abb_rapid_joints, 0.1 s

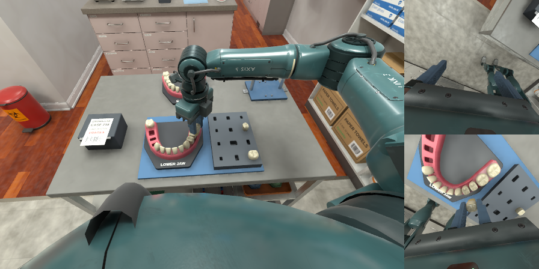R joints 80 36 -90 101 -99 86 29, 451 -132 982, -1 0 -100, 59 -81 0, 23. L joints -3 110 7 107 110 -88 19, 366 443 1153, 0 0 -100, 0 -100 0, 110. Torso joints 486. Base. Head -20 52. Camera 100 -25 1407, 58 -21 -79, -34 -94 0
T_ROB_R: MoveAbsJ [80.2,35.9,-90.3,100.7,-98.6,85.8,28.9], vmax, fine, tool0;
T_ROB_R: g_MoveTo 23.4;
T_ROB_L: MoveAbsJ [-2.8,109.6,6.8,107.3,109.7,-87.7,18.6], vmax, fine, tool0;
T_ROB_L: g_MoveTo 110.0;
Set_torso [486.3];
Set_base [0.0,0.0,0.0];
Set_head [-19.7,51.7];

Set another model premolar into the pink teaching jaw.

T_ROB_R: MoveAbsJ [79.9,26.4,-89.6,93.2,-99.2,86.6,40.3], vmax, fine, tool0;
T_ROB_R: g_MoveTo 0.5;
T_ROB_L: MoveAbsJ [-2.7,109.5,6.7,107.3,109.7,-87.7,18.6], vmax, fine, tool0;
Set_base [0.0,-0.1,0.0];
